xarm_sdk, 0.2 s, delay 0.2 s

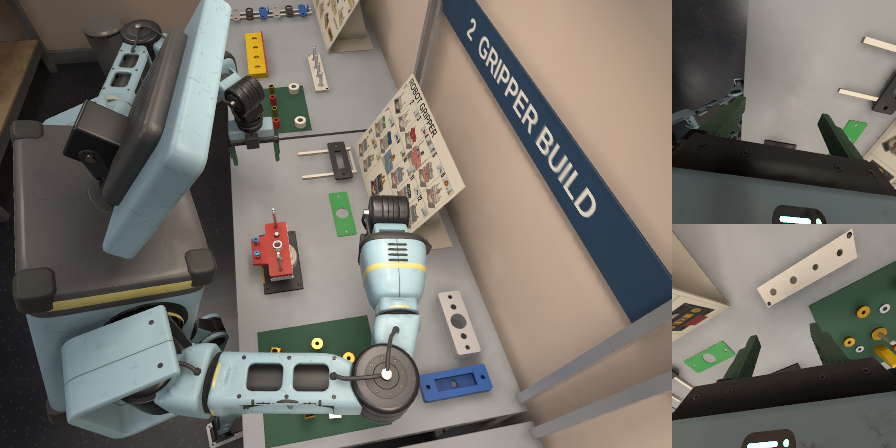R 500 -135 135, -1 -1 -100, -49 -87 1, 70. L 358 304 129, 0 0 -100, 97 -25 0, 102. Base. Camera 204 -510 971, 26 51 -82, 91 -41 3
right.set_servo_cartesian([500.1, -134.9, 134.9, 179.5, 0.2, -29.5])
right.set_gripper_position(539)
left.set_servo_cartesian([358.1, 303.7, 129.1, 179.7, 0.0, 75.6])
left.set_gripper_position(786)
base.move(0.0, 0.0, 0.0)

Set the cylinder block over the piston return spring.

right.set_servo_cartesian([571.2, -208.8, 101.3, 179.9, -0.6, -64.2])
left.set_servo_cartesian([357.9, 304.0, 128.9, 179.8, 0.0, 75.6])
base.move(-0.2, -0.1, 0.0)
